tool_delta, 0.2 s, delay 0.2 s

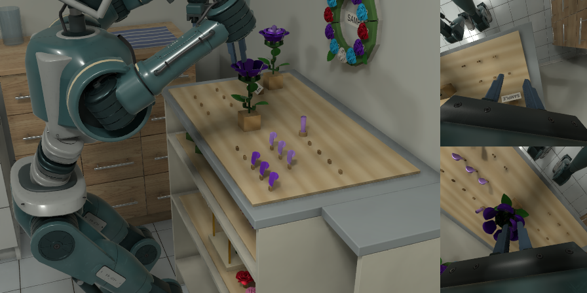R 41 501 1523, 17 98 -5, -95 17 26, 17. L -76 534 1815, 1 100 0, 19 0 98, 41. Base. Camera 713, -1 45 89, 100 2 0

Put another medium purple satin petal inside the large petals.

R512492472500503515500
